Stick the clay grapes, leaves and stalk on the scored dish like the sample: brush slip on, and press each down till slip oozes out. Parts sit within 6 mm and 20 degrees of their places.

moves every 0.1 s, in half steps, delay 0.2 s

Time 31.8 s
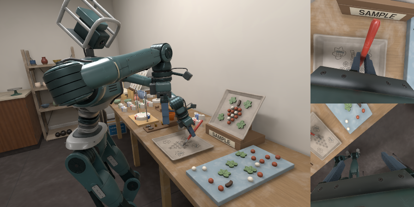C516 R506558401500600499500499400110e453515350 L545619484539591511527500404013e500552547

L503506495
L511500496
L520498497500500498500
L521492504
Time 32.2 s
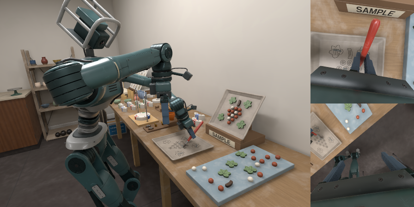C516 R506558401500600499500499400110e453515350 L545620481539592511527500404013e500553544

L519486515500500498500
L518496521
L516510520
L510512512
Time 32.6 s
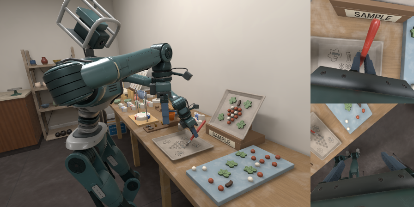C516 R506558401500600499500499400110e453515350 L549619482540591511527500404013e500552544

L503504508
L502500514
L500500520
L493492519
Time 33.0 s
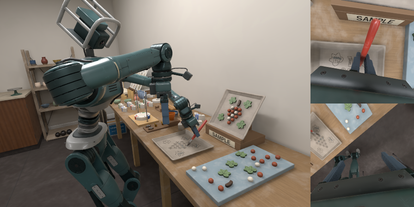C516 R506558401500600499500499400110e453515350 L551620485540591511527500404013e500553546

L488484512
L493488507
L496496503
hold
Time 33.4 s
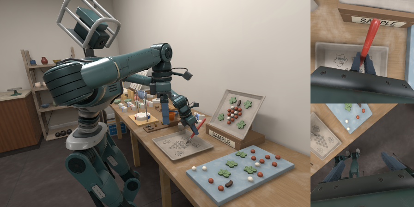C516 R506558401500600499500499400110e453515350 L550618489540591511527500404013e500552550

hold
L495508505
L490516510
L489514508
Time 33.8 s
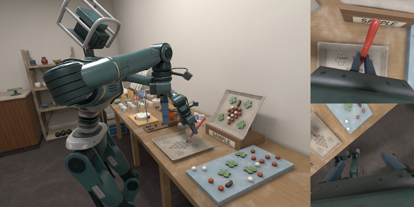C516 R506558401500600499500499400110e453515350 L550618489540591511527500404013e499552551

L495504505
L494500511e500492512
L491500518
L493492519
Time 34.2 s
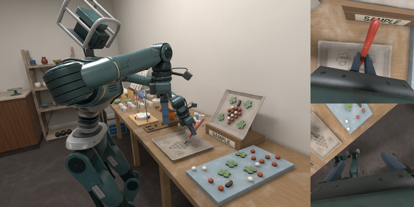C516 R506558401500600499500499400110e453515350 L548620491540591511527500404013e499553553

L495486519
L497496517
L499510516
L498512511
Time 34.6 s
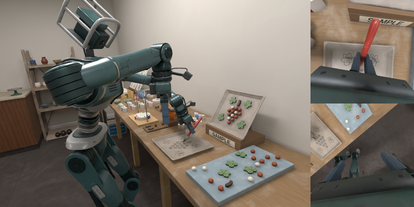C516 R506558401500600499500499400110e453515350 L546619495540591511527500404013e498551557

L499506508502500498500
L498502511
L497502519
L497502515
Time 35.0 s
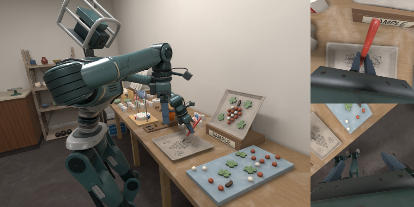C516 R506558401500600499500499400110e453515350 L546620497540591511527500404013e498552559

hold
hold
hold
L500488502
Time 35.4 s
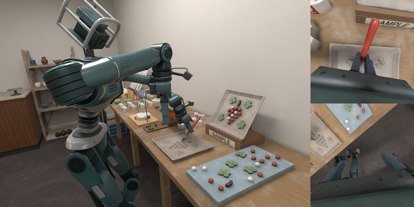C516 R506558401500600499500499400110e453515350 L546620500541591512527500404013e497552561

L501470504
L500440514500504500500
L500420533500510502500e496450547
L499418563499520504500
L497430590499528506500
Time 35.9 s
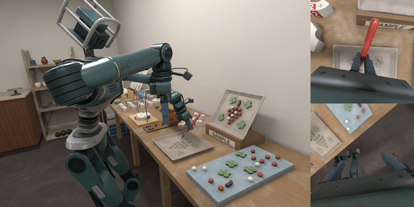C516 R506558401500600499500499400110e453515350 L546614501541591511526500403013e497549564

L497446608501534506500
L495460612501536504500
L492472617501538504500e419468595
L488482618500538502500e413474584
